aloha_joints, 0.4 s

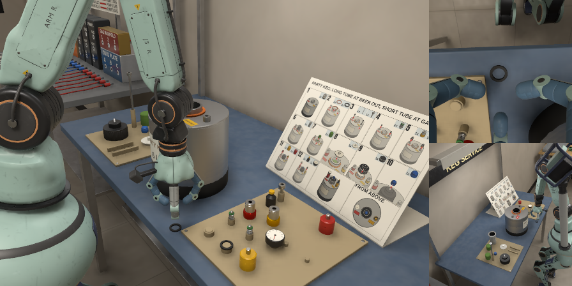R joints 29 13 147 26 13 -112, 211 -130 48, 0 1 -100, 53 85 1, 39, tips 0 -27 133, 24 14 133, -24 14 132. Torso joints 222. Base. Camera -136 -755 556, 53 73 -43, 81 -59 1
[0.504, 0.228, 2.564, 0.454, 0.220, -1.958, 0.27, 0.000, -0.027, 0.133, 0.024, 0.014, 0.133, -0.024, 0.014, 0.132, 0.222, 0.000, 0.000, 0.000]

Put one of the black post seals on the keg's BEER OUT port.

[0.502, 0.324, 2.569, 0.783, 0.131, -2.289, 0.27, 0.000, -0.027, 0.133, 0.023, 0.013, 0.133, -0.024, 0.014, 0.132, 0.222, 0.000, 0.000, 0.000]
